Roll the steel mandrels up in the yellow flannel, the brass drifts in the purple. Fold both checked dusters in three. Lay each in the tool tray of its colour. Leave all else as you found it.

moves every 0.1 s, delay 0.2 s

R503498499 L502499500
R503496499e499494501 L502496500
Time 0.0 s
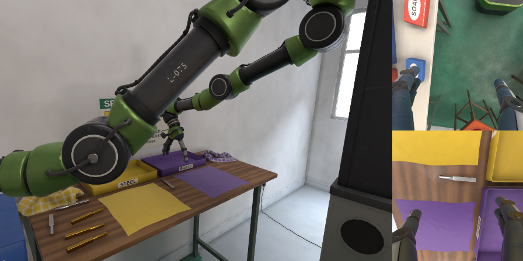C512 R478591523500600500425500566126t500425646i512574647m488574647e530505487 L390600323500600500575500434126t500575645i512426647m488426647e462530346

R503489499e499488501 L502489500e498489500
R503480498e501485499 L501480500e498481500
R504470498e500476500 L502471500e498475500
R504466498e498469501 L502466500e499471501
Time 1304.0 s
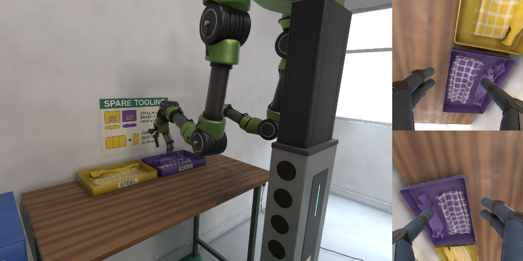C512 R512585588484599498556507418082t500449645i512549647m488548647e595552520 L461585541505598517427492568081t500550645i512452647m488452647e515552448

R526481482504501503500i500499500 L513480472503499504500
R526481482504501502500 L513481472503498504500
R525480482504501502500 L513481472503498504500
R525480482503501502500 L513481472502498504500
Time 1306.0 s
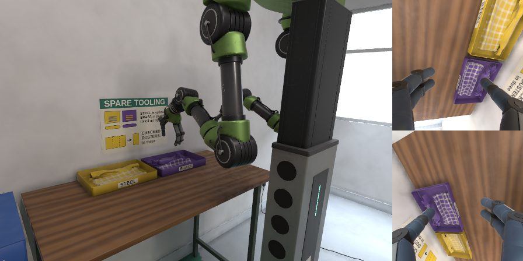C512 R537566571475596512551524417080t500451646i512548647m488548647e620550498 L473566513490596526426476562080t500549645i512452646m488452647e532550420

hold
hold
hold
hold
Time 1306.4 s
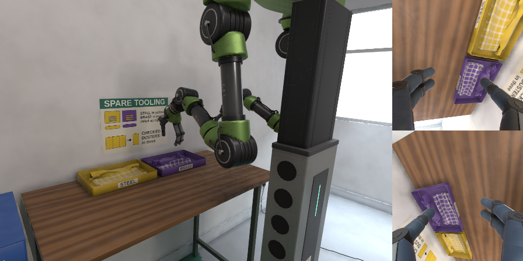C512 R537566571475596512551524417080t500451646i512548647m488548647e620550498 L473566513490596526426476562080t500549645i512452646m488452647e532550420

done
